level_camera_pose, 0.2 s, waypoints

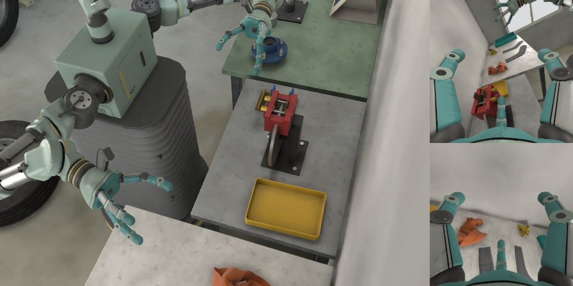R -203 794 387, 83 15 -53, -54 4 -84, 136, tips 0 -76 147, 66 38 147, -66 38 147. L 22 857 910, -34 9 -93, -94 -10 33, 136, tips 0 76 147, 66 -38 147, -66 -38 147. Base. Camera 1217, -6 82 57, 100 7 0
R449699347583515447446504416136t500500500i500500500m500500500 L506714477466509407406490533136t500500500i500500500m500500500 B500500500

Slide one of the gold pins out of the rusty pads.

R454702352587516453452506413120t500509499i491495499m509495499 L506715477476516404403486522118t500491500i491505500m509505500
